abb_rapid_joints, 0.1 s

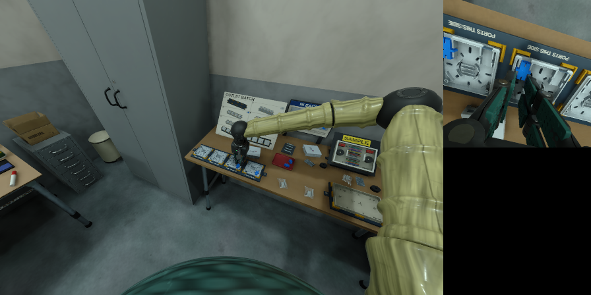R joints 110 36 59 112 86 69 -77, 720 -119 845, 18 -10 -98, 47 88 0, 16. Torso joints 578. Base. Camera 135 -2 1436, 76 -2 -65, -2 -100 0
MoveAbsJ [109.6,35.7,59.1,111.5,86.4,68.9,-77.4], vmax, fine, tool0;
g_MoveTo 16.5;
Set_torso [577.8];
Set_base [0.0,0.0,0.0];

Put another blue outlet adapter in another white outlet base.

MoveAbsJ [111.5,36.9,59.3,111.9,88.3,70.5,-75.4], vmax, fine, tool0;
g_MoveTo 16.1;
Set_base [0.2,0.0,0.0];
